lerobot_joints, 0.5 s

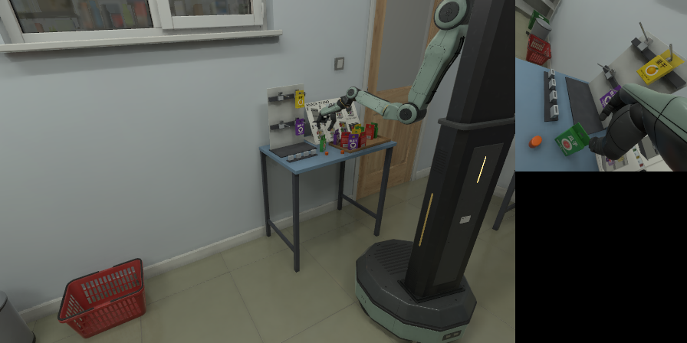R joints -20 9 97 24 -64 -44, 587 280 155, 23 7 -97, 49 85 17, 24, tips 19 26 148, 20 86 150, 8 51 87, -13 49 78. Torso joints 783. Base. Camera -875 985 622, 89 -16 -43, -21 -98 -8
{"j1.pos": -20.1, "j2.pos": 8.7, "j3.pos": 97.5, "j4.pos": 23.9, "j5.pos": -64.3, "j6.pos": -44.4, "grip.pos": 21, "thumb_x.pos": 19.3, "thumb_y.pos": 25.5, "thumb_z.pos": 148.4, "index_x.pos": 19.8, "index_y.pos": 85.7, "index_z.pos": 149.9, "middle_x.pos": 8.1, "middle_y.pos": 51.4, "middle_z.pos": 86.6, "ring_x.pos": -13.3, "ring_y.pos": 48.6, "ring_z.pos": 78.3, "t1.pos": 783.1, "forward.pos": 0.0, "left.pos": 0.0, "turn_left.pos": 0.0}

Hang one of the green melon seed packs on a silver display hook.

{"j1.pos": -14.7, "j2.pos": 11.1, "j3.pos": 90.4, "j4.pos": 42.8, "j5.pos": -71.3, "j6.pos": -88.5, "grip.pos": 39, "thumb_x.pos": 19.3, "thumb_y.pos": 11.7, "thumb_z.pos": 148.4, "index_x.pos": 19.5, "index_y.pos": 99.2, "index_z.pos": 149.8, "middle_x.pos": 8.1, "middle_y.pos": 52.5, "middle_z.pos": 89.4, "ring_x.pos": -13.3, "ring_y.pos": 48.6, "ring_z.pos": 79.6, "t1.pos": 783.1, "forward.pos": 0.0, "left.pos": 0.0, "turn_left.pos": 0.0}
